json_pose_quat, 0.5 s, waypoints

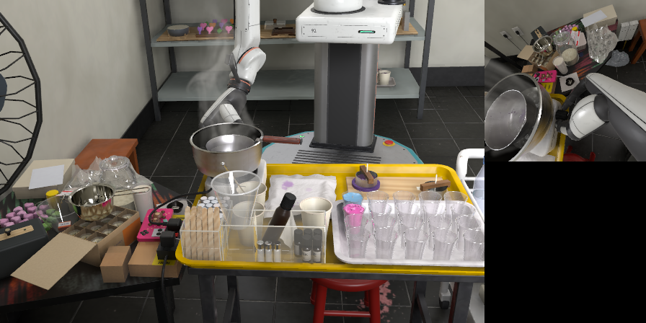R 593 -195 50, 64 47 -61, 18 -86 -48, 14, tips 21 39 177, 22 89 177, 9 62 105, -14 57 94, -31 55 85. Base. Camera 1780 274 661, -84 -31 -44, -32 95 -5
{"arm": {"position": [0.593, -0.195, 0.050], "rotation": [0.265, -0.896, 0.005, -0.356], "gripper": 0.014, "thumb": [0.021, 0.039, 0.177], "index": [0.022, 0.089, 0.177], "middle": [0.009, 0.062, 0.105], "ring": [-0.014, 0.057, 0.094], "little": [-0.031, 0.055, 0.085]}, "base": [0.000, 0.000, 0.000]}

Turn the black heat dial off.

{"arm": {"position": [0.593, -0.193, 0.048], "rotation": [0.267, -0.896, 0.006, -0.354], "gripper": 0.008, "thumb": [0.021, 0.045, 0.177], "index": [0.022, 0.087, 0.178], "little": [-0.030, 0.055, 0.084]}}
